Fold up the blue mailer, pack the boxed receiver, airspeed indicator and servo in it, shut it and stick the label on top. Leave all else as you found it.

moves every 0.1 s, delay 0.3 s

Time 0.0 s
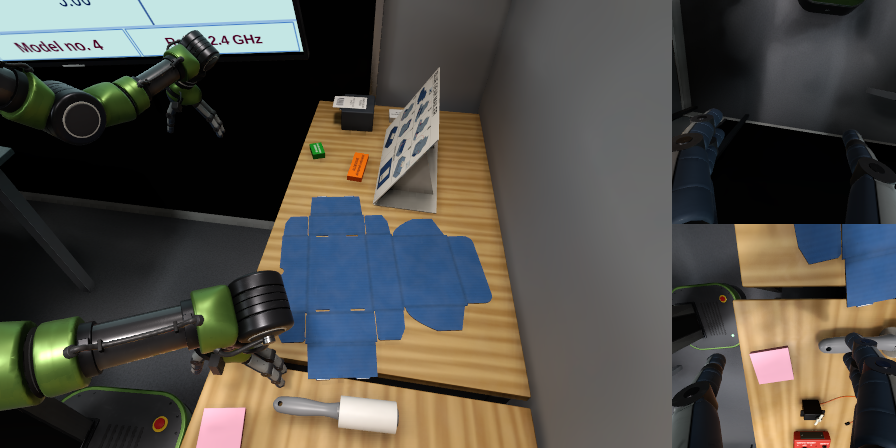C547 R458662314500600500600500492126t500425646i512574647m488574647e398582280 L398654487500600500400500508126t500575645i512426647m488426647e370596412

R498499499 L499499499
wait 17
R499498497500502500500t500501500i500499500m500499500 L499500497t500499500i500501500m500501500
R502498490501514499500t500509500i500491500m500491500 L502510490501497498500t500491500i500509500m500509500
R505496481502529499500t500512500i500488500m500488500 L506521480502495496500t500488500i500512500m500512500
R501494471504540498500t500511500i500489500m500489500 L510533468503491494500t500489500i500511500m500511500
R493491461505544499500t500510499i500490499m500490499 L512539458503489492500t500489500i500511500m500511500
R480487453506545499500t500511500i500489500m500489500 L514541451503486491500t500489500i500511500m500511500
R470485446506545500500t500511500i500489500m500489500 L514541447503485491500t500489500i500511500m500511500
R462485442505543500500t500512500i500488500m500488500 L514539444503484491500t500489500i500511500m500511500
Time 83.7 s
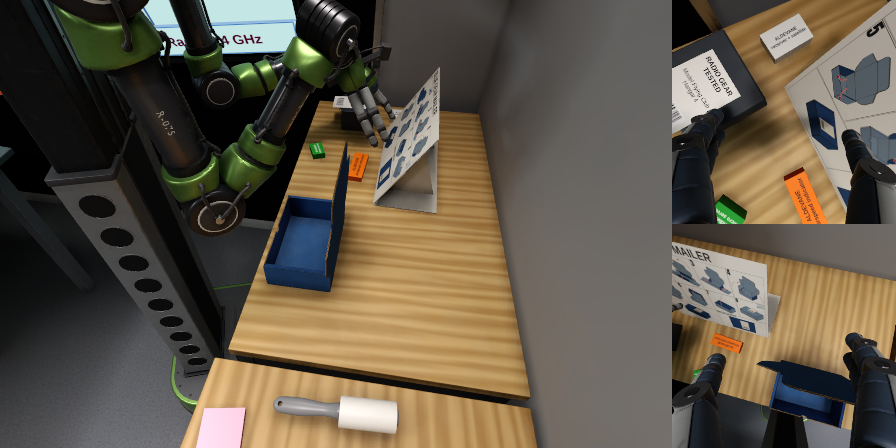C547 R517604422542591507516500401126t500425646i512574647m488574647e444615371 L530656523530592525575493435126t500574646i512427647m488427647e423615479

L538504538501476512500
L552507525500476511500
L559509516498476508500
L558512512493476502500
L551515511489476496500
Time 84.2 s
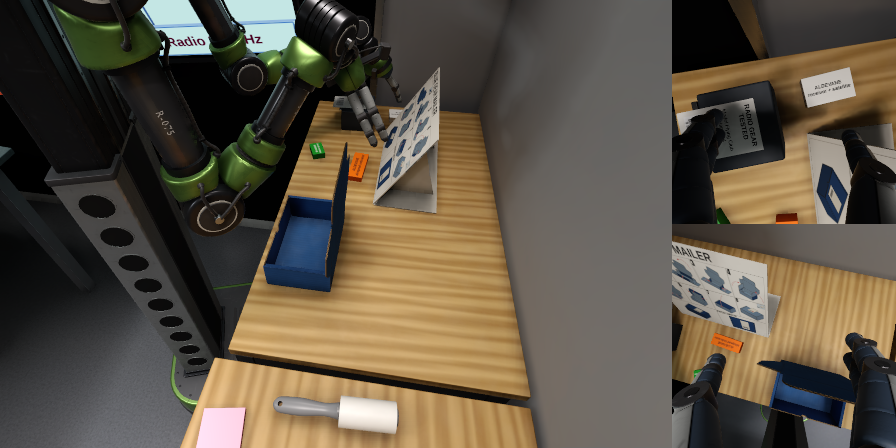C547 R517604422542591507516500401126t500425646i512574647m488574647e444615371 L540657546504595532594507467126t500574646i512427647m488427647e446610492

L537523510489480492500
L524527507491486492500
L511523504494492494500
L504513501
hold
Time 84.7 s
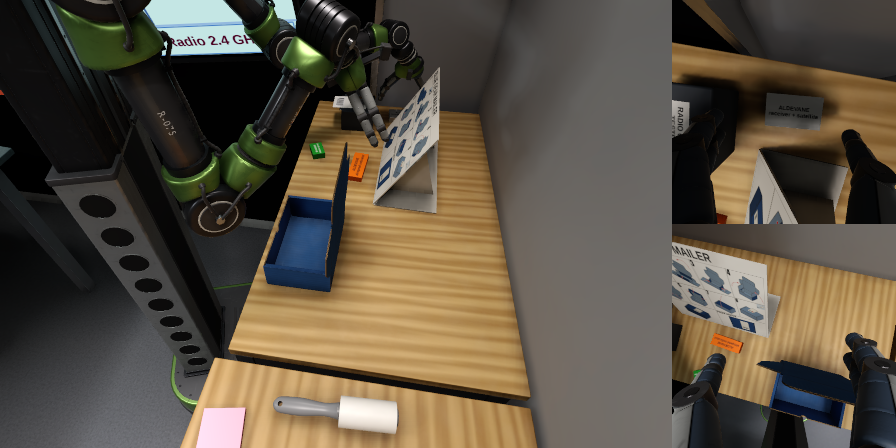C547 R517604422542591507516500401126t500425646i512574647m488574647e443615371 L559665550497598520600503496126t500574646i512427647m488427647e466598501

hold
hold
hold
hold
hold
L499498499
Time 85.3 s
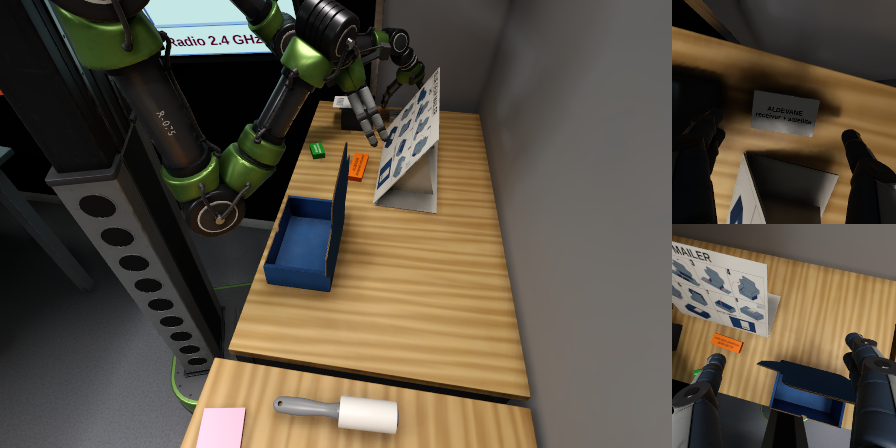C547 R517604422542591507516500401126t500425646i512574647m488574647e443615371 L561669550500599517600500499126t500574646i512427647m488427647e468596502

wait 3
L499507503500503500500t500496500i500504500m500504500
L499517507500505500500i500505500m500505500
L500526508500506500500t500496500
L500529506t500496500i500504500m500504500
L500526503501503499500t500496500i500504500m500504500
L498521501t500496500i500504500m500504500
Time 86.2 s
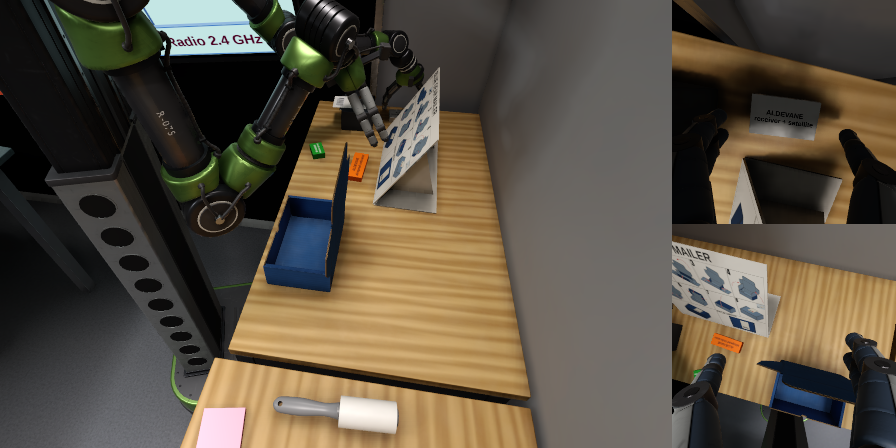C547 R517604422542591507516500401126t500425646i512574647m488574647e443615371 L561672552500599517600500496122t500570646i512431647m488431647e469595503

L498513499t500496500i500504500m500504500
L498506499500500500500t500496500i500504500m500504500
L499501499t500496500i500504500m500504500
Lt500497500i500504500m500504500
L499500499t500497500i500504500m500504500
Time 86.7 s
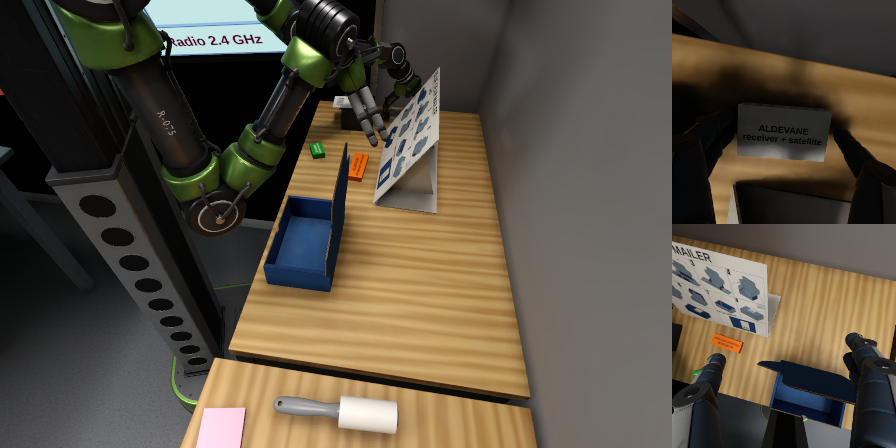C547 R517604422542591507516500401126t500425646i512574647m488574647e443615371 L561682553501598517600500492109t500564646i512438647m488438647e474590507

Lt500497500i500504500m500504500
Lt500497500i500504500m500504500
Lt500497500i500504500m500504500
Lt500497500i500504500m500504500
Lt500497500i500504500m500504500
